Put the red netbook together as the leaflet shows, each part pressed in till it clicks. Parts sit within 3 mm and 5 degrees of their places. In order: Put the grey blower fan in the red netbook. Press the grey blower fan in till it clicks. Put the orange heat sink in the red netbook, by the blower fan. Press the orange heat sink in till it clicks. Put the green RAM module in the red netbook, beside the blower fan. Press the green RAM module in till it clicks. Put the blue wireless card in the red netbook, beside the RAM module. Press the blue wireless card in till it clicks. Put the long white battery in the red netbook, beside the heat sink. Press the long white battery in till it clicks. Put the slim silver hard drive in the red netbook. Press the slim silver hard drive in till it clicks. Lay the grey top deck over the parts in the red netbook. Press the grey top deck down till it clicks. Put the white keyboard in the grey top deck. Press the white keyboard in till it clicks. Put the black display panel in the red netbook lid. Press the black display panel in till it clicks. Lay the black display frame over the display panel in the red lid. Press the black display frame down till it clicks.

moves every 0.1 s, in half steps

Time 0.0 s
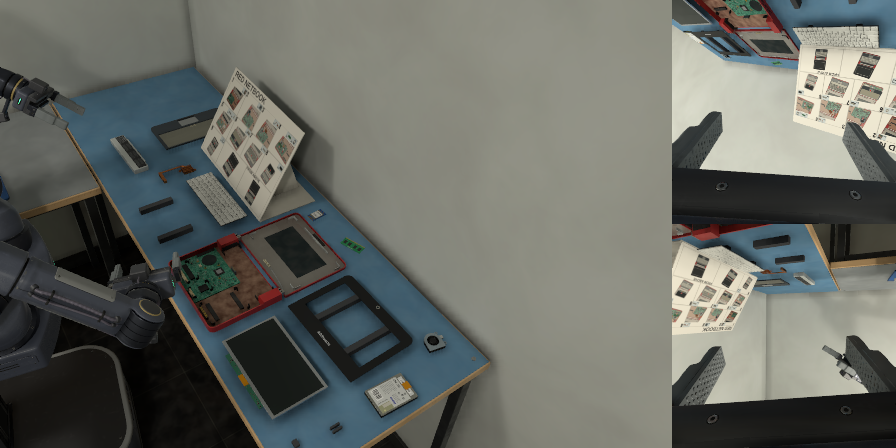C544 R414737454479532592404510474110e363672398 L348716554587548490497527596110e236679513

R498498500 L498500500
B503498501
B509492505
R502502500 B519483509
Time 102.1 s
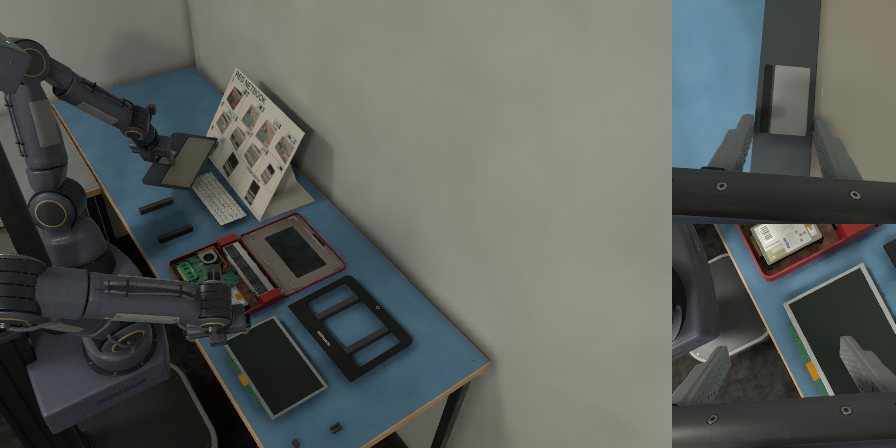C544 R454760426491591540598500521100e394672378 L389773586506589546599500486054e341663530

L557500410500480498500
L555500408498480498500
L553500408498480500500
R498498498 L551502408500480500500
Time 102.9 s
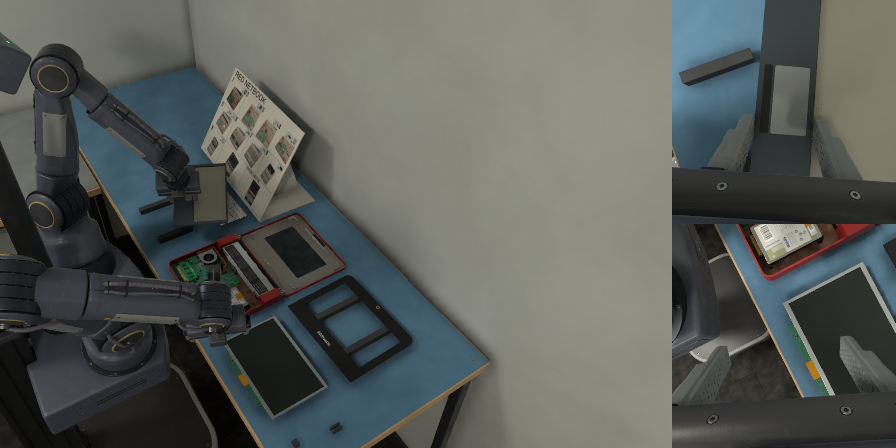C544 R454760425491591540598500521100e393672378 L412774545492588546598500518054e366662518

L544504403500482498500
L540504401498482498500
L538506403498482500500
L536506400498482500500
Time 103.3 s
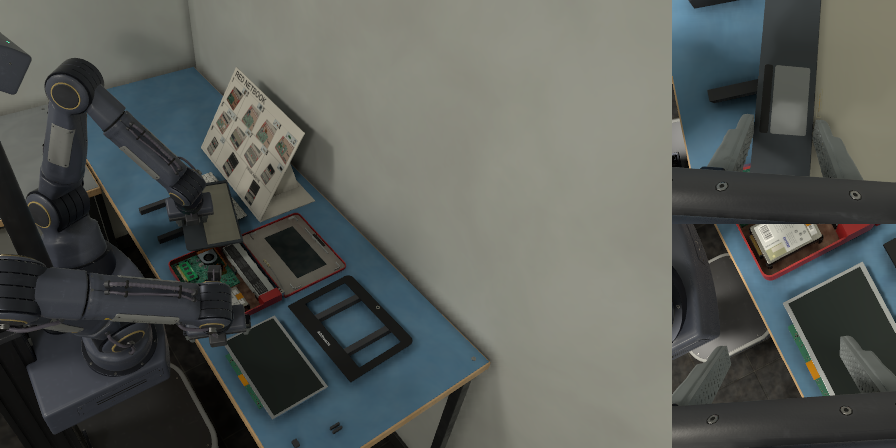C544 R454760425491591540598500521100e393672378 L421775524485588544595500531054e378665507

L534508398500482500500
L528508400500484498500
L526510400500484498500
L524510398500484500500
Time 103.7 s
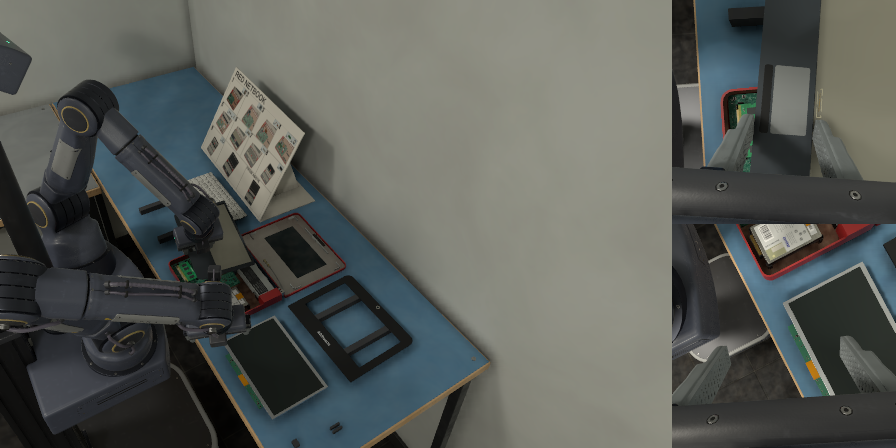C544 R454760425491591540598500521100e393672378 L428777501480588542590500544054e387670494

L522514401498484500500
L518520401498484498500
L515524413500484500500
L508528442500490500500
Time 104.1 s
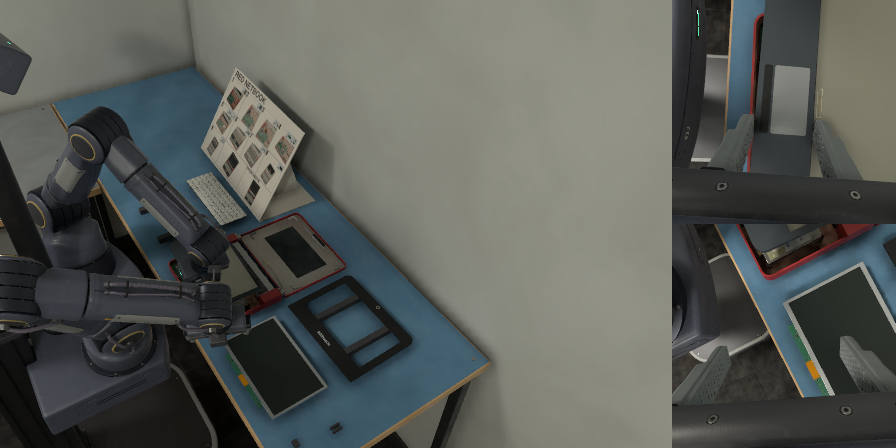C544 R454760425491591540598500521100e393672378 L432781480474588539584500555054e394677481

L502528470500494498500
L501518490
hold
hold
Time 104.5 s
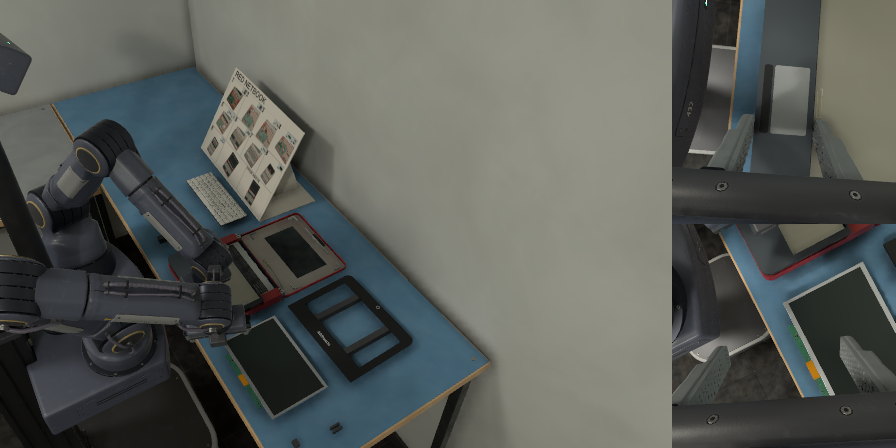C544 R454760425491591540598500521100e393672378 L433786475474589538582499557054e396680478

hold
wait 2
R498498504 L496500504
hold
R496498504 L498498504
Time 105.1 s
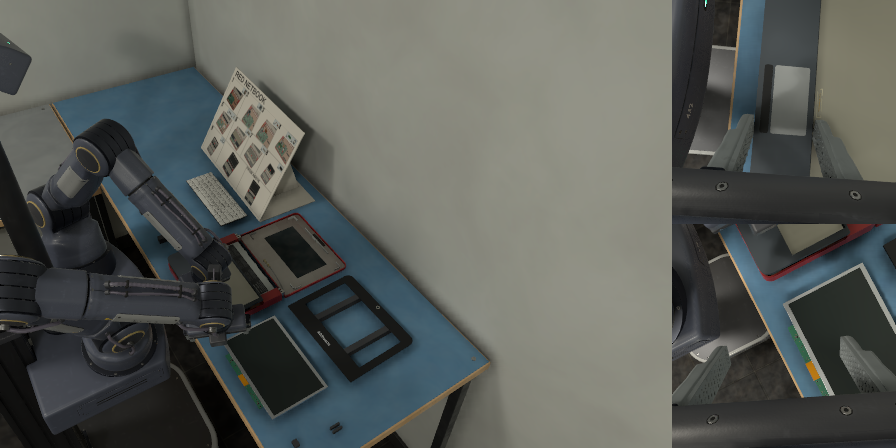C544 R454760426491591540598500521100e393672378 L433786476474589538582499557054e396680478

L498498502
hold
hold
L498500500500500502500
L496504500
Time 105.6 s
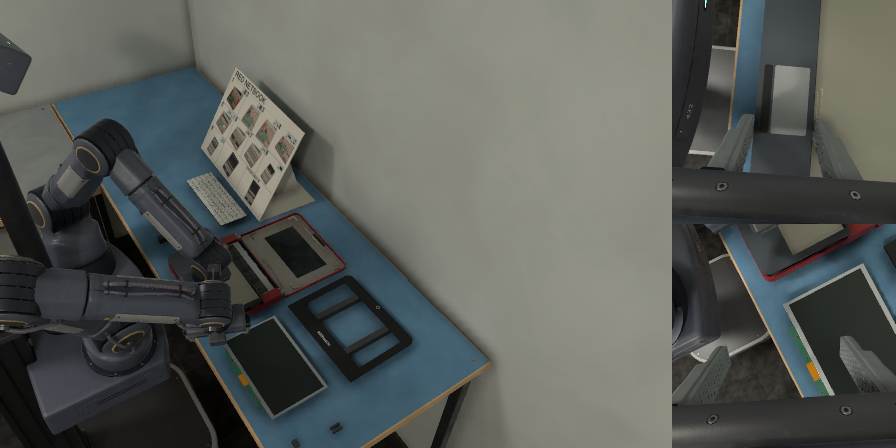C544 R454760426491591540598500521100e393672378 L433786476474588538582500557054e396680478

L496508502
L498512502
L498514502
L498510500
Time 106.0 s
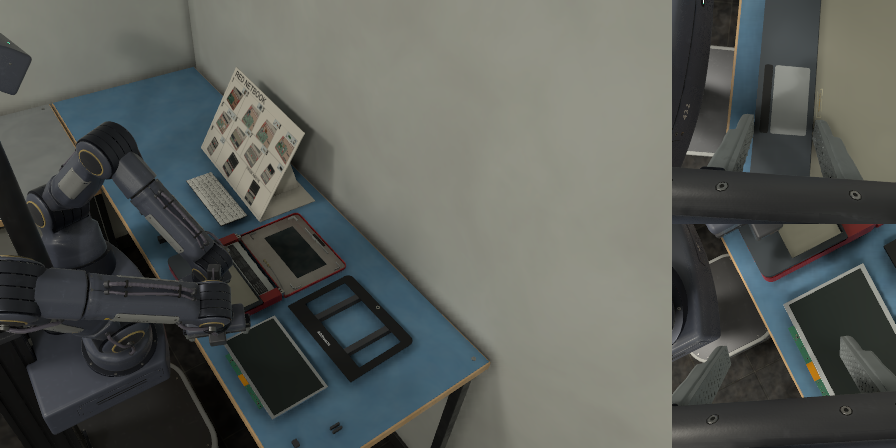C544 R454760426491591540598500521100e393672378 L432789476473588538582500557054e398682478

L498504500
L498500500500500500510
L498500500500500500507
hold
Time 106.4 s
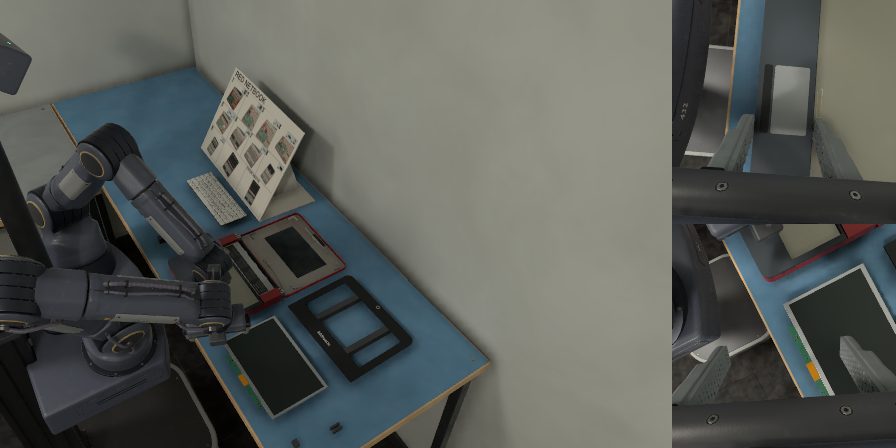C544 R454760426491591540598500521100e393672378 L432789476473588538582500557054e398682477

hold
L498498502
L501494512
L504490522
